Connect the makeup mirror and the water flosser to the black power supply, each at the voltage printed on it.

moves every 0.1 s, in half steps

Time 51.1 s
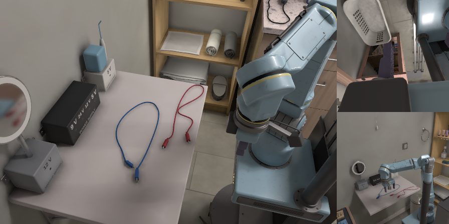C545 R546622343500600500523500597072e602568403

R500500500500500500460
R495504502499494502460
R484510506498486504460
R468522512496470505460
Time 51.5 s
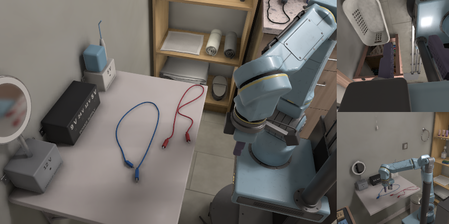C545 R545623344498600500519500598049e602568403

R452536520492452508466
R438546527489440510500
R433548527484434511500
R433548527485432509500
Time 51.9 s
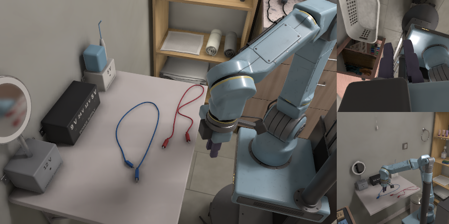C545 R531633350494599488471509595015e599568403

R436544526486436507500
R439544525485438504500
R439544523483440503500
R440544526484440502500
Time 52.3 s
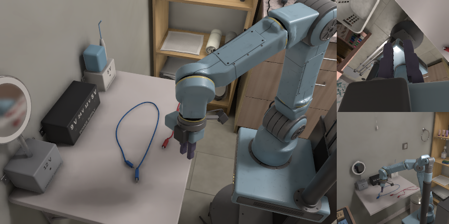C545 R519642354499597478435517575015e591570400

R442542527485440500500
R443542525486440498500
R440546528485436495500e404532499
R436550531484432493500
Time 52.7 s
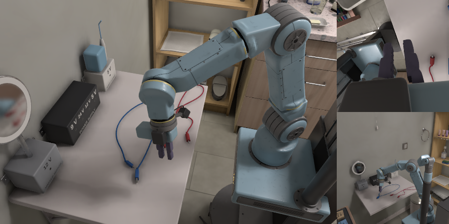C545 R505653361517594470408526530015e573575398

R434552536484430491500
R434552534487430490500
R436550535488430488500
R433552538489430486500
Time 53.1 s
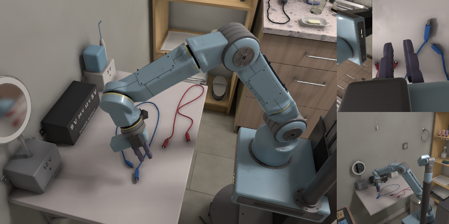C545 R491664368540588476409535478015e548589400

R435552539493432486500
R440552537495436487500
R446550533497442488500
R452548529499452488500
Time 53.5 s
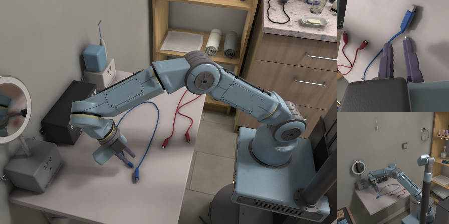C545 R478675376556583496432543440015e527610400

R465536520500464491500
R476528514500476496500
R488516508501488498500
hold
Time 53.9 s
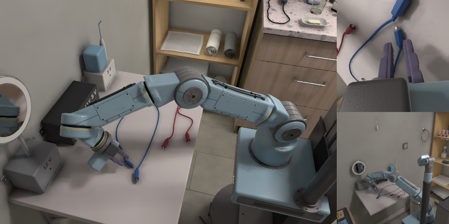C545 R474680378559581504444545431015e520621398

R500500500500498500500
hold
R500500500500500500504
R504508500
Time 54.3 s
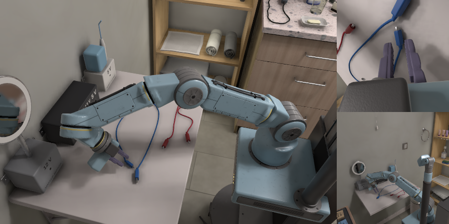C545 R474680378559581505444545431017e520621398

R506520501500498500500
R509526500500498500497
R511528500
R508522501
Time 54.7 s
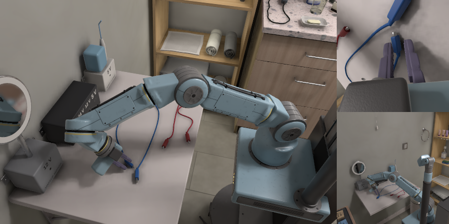C545 R476686379559581505445545430016e520621399

R502514501500498500500
R501508503
R506508507
R509508510
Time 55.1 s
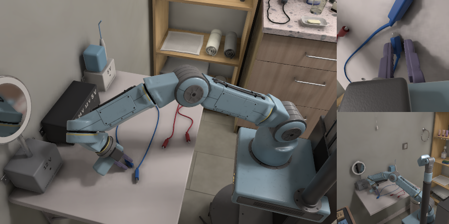C545 R477686380559581506445545430016e521620399

R510510511
R507512510489500510500
R504514506472500523500e521458571
R504512506461500533500e525456607
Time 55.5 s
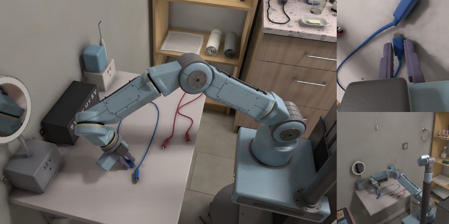C545 R478688381550586495441530425016e523615406

R503512503455502537500e532460615
R501508503462502531484
R500502500479502517500
hold
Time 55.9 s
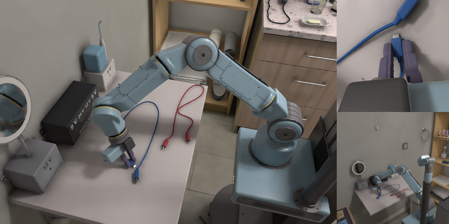C545 R478689382535591476438503422014e528608424

R500500500
hold
hold
R499486502
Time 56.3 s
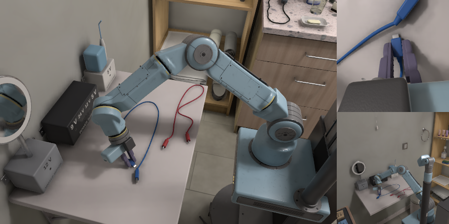C545 R478689382534591475438502422013e529608424

R500470504500502500500
R500444511498508499500
R498426519498516499500
R492428542497536497500
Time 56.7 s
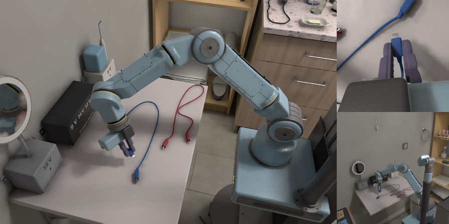C545 R478676385532590471431501428013e533603425

R490444563496556494500
R486470581495568496500
R484490585495572498500
R483500589493574497500
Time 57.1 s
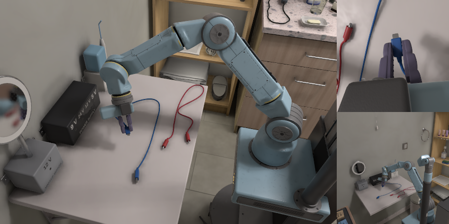C545 R474671402515588455404502471013e542597435

R482502590493574497500
R482500590494574499500
R482500590496574500500
R481500592495576502500
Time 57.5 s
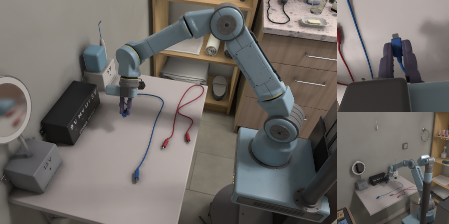C545 R471671419492586450402502520013e550593442

R482500595493576501500
R483498598494574504500
R482500595496574505500
R481500597496576505500
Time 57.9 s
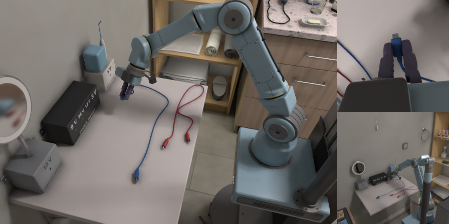C545 R467671443459583461433502574013e556589445

R483500598496576505500
R485500598496574505500
R485500598498574505500
R483502598500574504500
